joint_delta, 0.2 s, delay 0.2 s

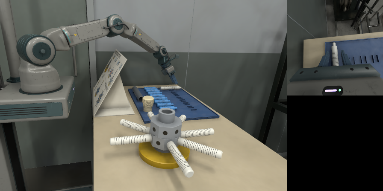R joints -32 69 -14 52 -6 33 36, 795 299 67, 52 -2 -85, -3 -100 1, 38. Torso joints 608. Base. Camera 274 -850 391, 25 91 -33, 97 -25 4

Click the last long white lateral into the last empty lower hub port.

R500534497479501489509500 B500500500
